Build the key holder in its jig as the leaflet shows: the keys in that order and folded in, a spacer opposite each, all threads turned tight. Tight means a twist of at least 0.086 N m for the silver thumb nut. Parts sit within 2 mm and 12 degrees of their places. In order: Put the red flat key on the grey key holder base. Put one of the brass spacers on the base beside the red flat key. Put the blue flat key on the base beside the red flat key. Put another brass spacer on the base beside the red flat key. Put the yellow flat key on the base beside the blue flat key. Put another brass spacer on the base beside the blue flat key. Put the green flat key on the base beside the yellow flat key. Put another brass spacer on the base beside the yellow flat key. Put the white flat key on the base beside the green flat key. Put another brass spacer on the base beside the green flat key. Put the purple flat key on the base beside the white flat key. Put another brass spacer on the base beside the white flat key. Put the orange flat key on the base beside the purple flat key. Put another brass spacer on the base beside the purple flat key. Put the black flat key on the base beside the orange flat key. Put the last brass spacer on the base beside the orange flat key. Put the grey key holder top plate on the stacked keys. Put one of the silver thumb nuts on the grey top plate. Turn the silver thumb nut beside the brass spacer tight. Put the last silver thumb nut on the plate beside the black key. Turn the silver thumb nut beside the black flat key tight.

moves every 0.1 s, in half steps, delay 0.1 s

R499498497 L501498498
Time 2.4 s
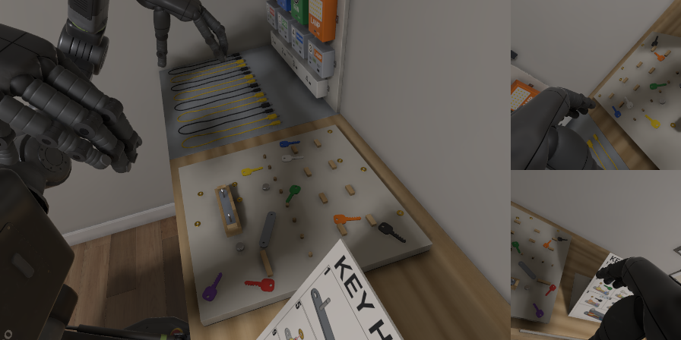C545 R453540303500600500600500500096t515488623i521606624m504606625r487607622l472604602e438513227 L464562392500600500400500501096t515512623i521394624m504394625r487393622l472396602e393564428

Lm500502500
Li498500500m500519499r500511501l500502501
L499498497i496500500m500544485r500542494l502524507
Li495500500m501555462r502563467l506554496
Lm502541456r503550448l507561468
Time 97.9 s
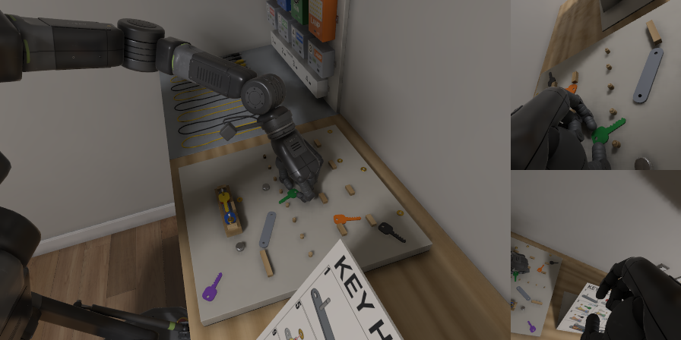C545 R457493312500600499600500500011t518529606i517565608m506544574r490540566l479539560e443472239 L509628358500600500442500582007t518470607i518438608m507457566r490459558l479460553e431562417

L499486497m500499498r500499499l500499499
L499468497
L493442495501508498500
L484420490500520500500
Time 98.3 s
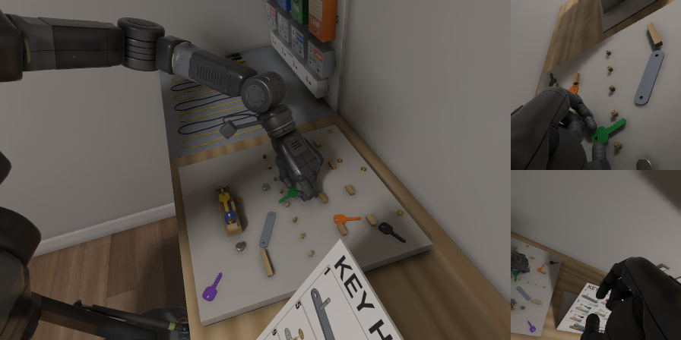C545 R457493312500600499600500500011t518529606i517565608m506544574r490540566l479539560e443472239 L509625358500600500442500582008t518470607i518438608m507456563r490458557l478459551e431561417

L471424481500544500500
L455448470500570500500
L442476461502592501500
L437490457502602501500
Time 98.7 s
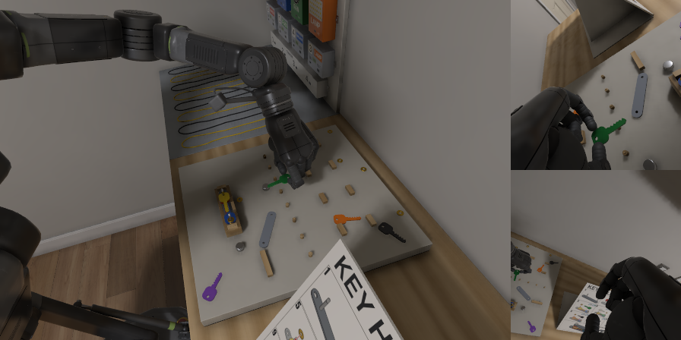C545 R457492313500600499600500500011t518529606i517565608m506544574r490540566l479539560e443472239 L502613354501600500473500596008t518470607i518438608m507456563r490458557l478459551e434558417

L433496456499608502500e543504460
L431498455499608502500e545502456
L431498455499608502500e547502451
L429498454502608501500e547504444
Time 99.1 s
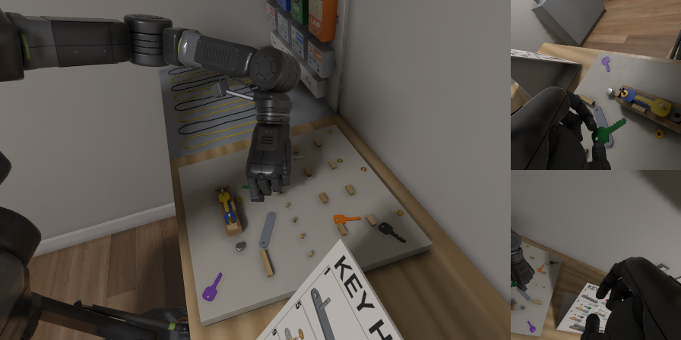C545 R457493312500600499600500500011t518529606i517565608m506544574r490540566l479539560e443472239 L490612346501600500542500591008t518470607i518438608m507456563r490458557l478459551e442559409

L433500456501604503500e546504442
L436500459501602503500e541502444
L446500466501584503500
L462498474502560501500
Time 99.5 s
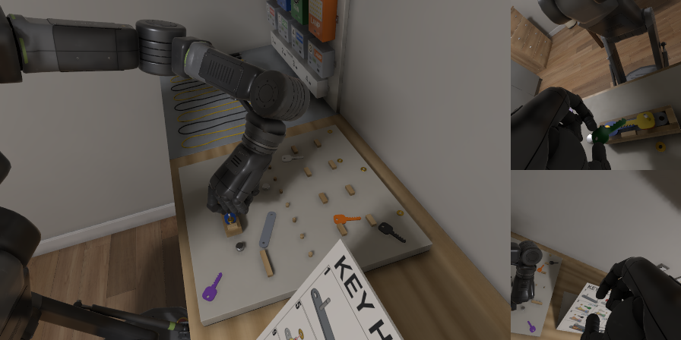C545 R457493312500600499600500500011t518529606i517565608m506544574r490540566l479539560e443472239 L479612339500600500586500550008t518470607i518438608m507456563r490458557l478459551e448559401

L477498486500532500500
hold
L496498499
hold
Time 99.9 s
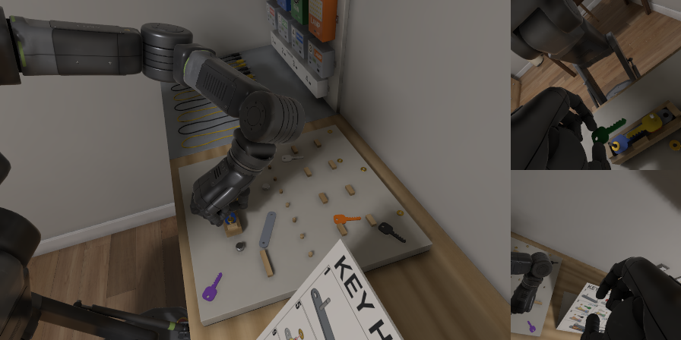C545 R457493312500600500600500500011t518529606i517565608m506544574r490540566l479539560e443472240 L474612336500600500597500524008t518470607i518438608m507456563r490458557l478459551e451559397

L499498497502500501500
hold
hold
L498498499
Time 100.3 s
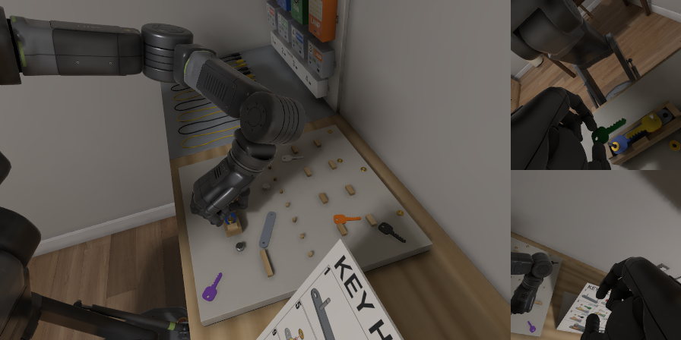C545 R457493313500600499600500500011t518529606i517565608m506544574r490540566l479539560e443472239 L474612336500600500597500524008t518470607i518438608m507456563r490458557l478459551e451559396

L499502502t501494497m500499500r500499499l500499499
L502504505500498500500
L504506508
L504506508
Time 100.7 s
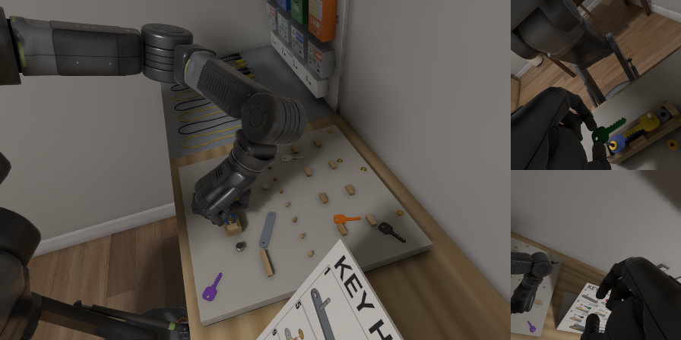C545 R457493312500600499600500500011t518529606i517565608m506544574r490540566l479539560e443472239 L474613337500600500597500524008t518470607i518438608m506455563r490457556l478458551e451560396

L504506506499498497500
L501508503
L500508500
L498506499
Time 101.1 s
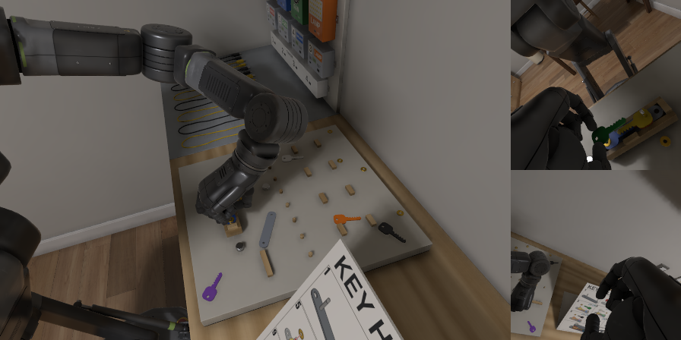C545 R457493312500600499600500500011t518529606i517565608m506544574r490540566l479539560e443472239 L475615338501600500597499525008t518470607i518438608m506455563r490457556l478458550e450560397

L498504499
hold
L497502497502500501500
L499500497508500503500
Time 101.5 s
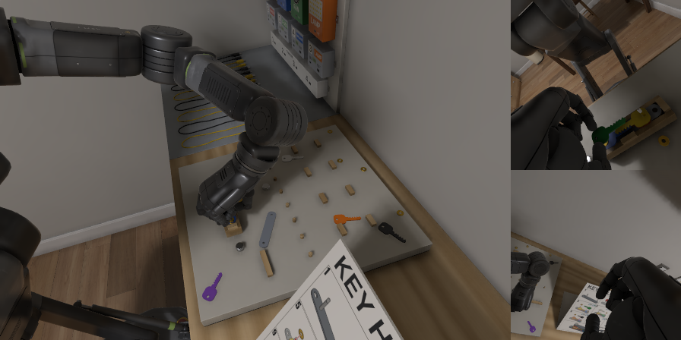C545 R457493312500600499600500500011t518529606i517565608m506544574r490540566l479539560e443472239 L475616338501600500597499525008t518470607i518438608m506455563r490457556l478458550e450561397

L499502496515500505500
L499500496520500505500
L498502495521500505500e521488471
L497502497518500504500
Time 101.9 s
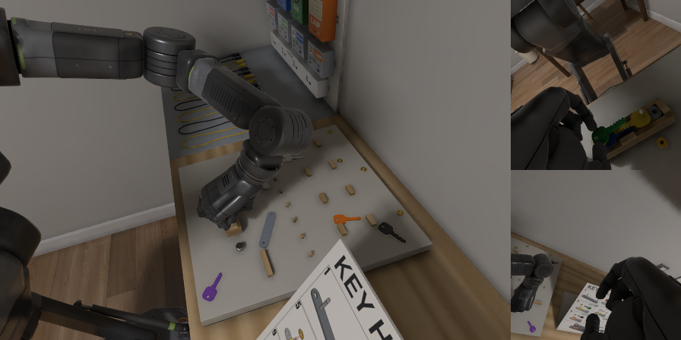C545 R457493312500600499600500500011t518529606i517565608m506544574r490540566l479539560e443472239 L475616338498600509597500525008t518470607i518438608m506455563r490457556l478458550e452561393

L499502497e512482489
L498502499e507486498
L498502499
L497502501492500497500
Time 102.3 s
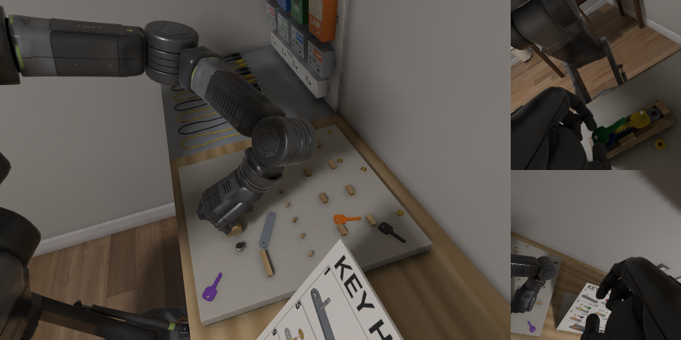C545 R457493312500600499600500500011t518529606i517565608m506544574r490540566l479539560e443472239 L475617338496599515597500525008t518470607i518438608m506455563r490457556l478458550e455557391

L498502499485500495500
L497504501480500495500
L497508501484500497500
L498510499487500495500
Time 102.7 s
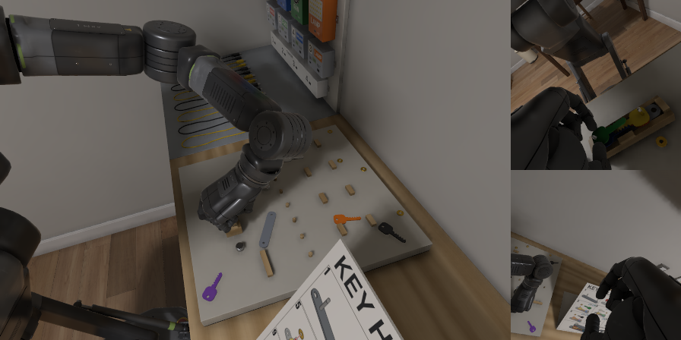C545 R457493312500600499600500500011t518529606i517565608m506544574r490540566l479539560e443472239 L475619338499600505597500526008t518470607i518438608m506455563r490457556l478458550e452559395

L498510499491500497500
L498506499492500497500
hold
hold
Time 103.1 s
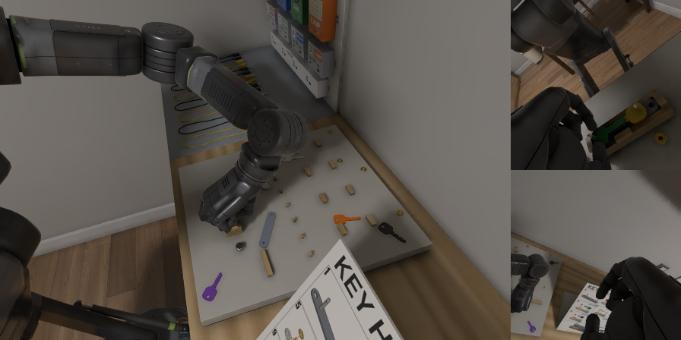C545 R457493312500600499600500500011t518529606i517565608m506544574r490540566l479539560e443472239 L475620338500600500597500525008t518470607i518438608m506455563r490457556l478458550e451560397

Lt500495497i501506498
Lt500498499i500502499
Lt500501500i500499500
hold
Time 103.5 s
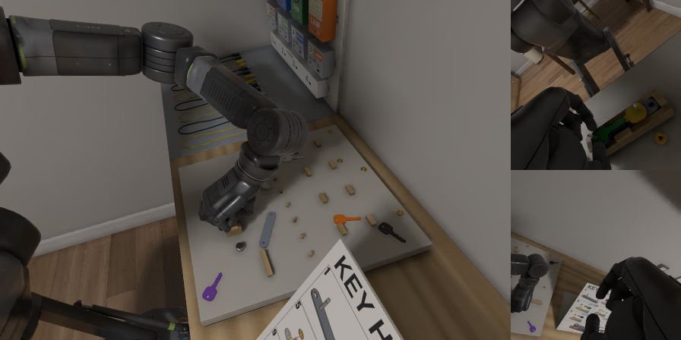C545 R457493312500600499600500500011t518529606i517565608m506544574r490540566l479539560e443472239 L475620338500600500597500525008t518470607i518438608m506455563r490457556l478458550e451560397

Lt500503500i500498500
Lt500503500i500497500
Lt499504500i499495500m500501502r500501502l500501501
Lt499502500m500501506r500502504l500501503
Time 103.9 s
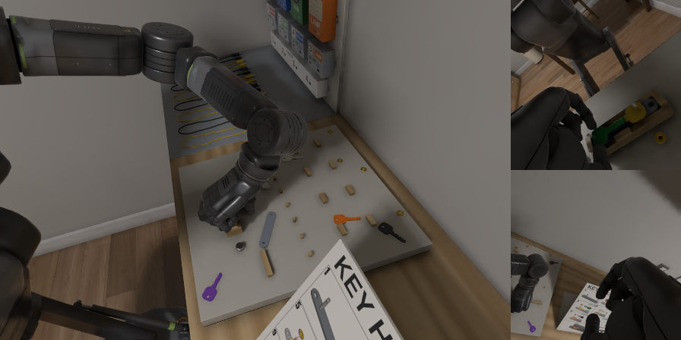C545 R457493312500600499600500500011t518529606i517565608m506544574r490540566l479539560e443472239 L475620338500600500597500525013t518473607i518435608m506455563r490457556l478458550e451560397

Lm500502507r500503505l501502506
Lm500501507r500501506l501501504
Lm500500505
L499482497m500500504r500500504l500500502
